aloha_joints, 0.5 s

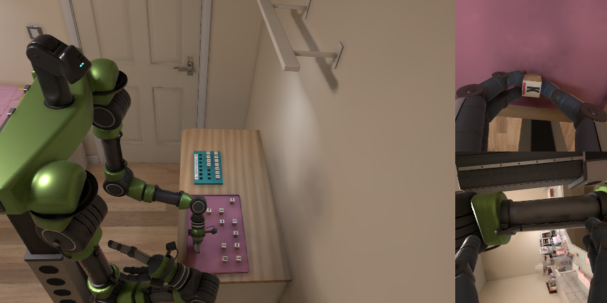R joints 17 0 129 0 108 0, 176 -251 582, -95 29 -11, 10 -3 -99, 126, tips 0 -75 146, 12 74 147, -12 74 147. L joints -9 -8 90 39 -77 92, 394 103 38, 0 2 -100, 1 -100 -2, 19, tips 0 19 145, 12 -17 146, -12 -17 147. Torso joints 785. Base. Camera 348 -690 1410, 12 71 -69, 99 -7 10
[-0.164, -0.145, 1.569, 0.687, -1.347, 1.609, 0.15, 0.000, 0.019, 0.145, 0.012, -0.017, 0.146, -0.012, -0.017, 0.147, 0.301, -0.001, 2.246, 0.000, 1.879, 0.004, 1.00, 0.000, -0.075, 0.146, 0.012, 0.074, 0.147, -0.012, 0.074, 0.147, 0.785, 0.000, 0.000, 0.000]

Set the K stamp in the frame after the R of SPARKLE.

[-0.156, -0.159, 1.650, 0.679, -1.401, 1.650, 0.02, 0.000, 0.007, 0.141, 0.012, -0.007, 0.143, -0.012, -0.007, 0.144, 0.301, -0.001, 2.246, 0.000, 1.879, 0.004, 1.00, 0.000, -0.075, 0.146, 0.012, 0.074, 0.147, -0.012, 0.074, 0.147, 0.785, 0.000, 0.000, 0.000]
